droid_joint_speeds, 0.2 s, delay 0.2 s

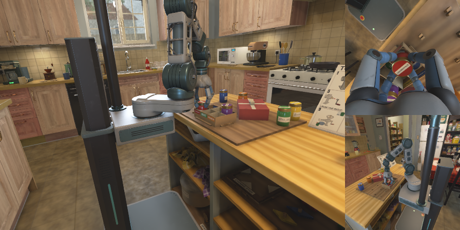R joints 45 -84 -1 138 1 44 37, 374 42 91, 0 -1 -100, 100 4 0, 47, tips 0 -32 157, 32 0 157, 0 34 157, -34 0 157. Torso joints 579. Base. Camera -132 -802 365, 34 88 -32, 92 -38 -6

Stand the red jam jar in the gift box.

[0.00, 0.00, -0.01, 0.01, 0.00, 0.00, 0.00, 0.64, 0.000, -0.013, 0.001, 0.013, 0.000, 0.000, 0.000, 0.014, 0.000, -0.009, 0.000, 0.001, 0.000, 0.000, 0.000, 0.00]
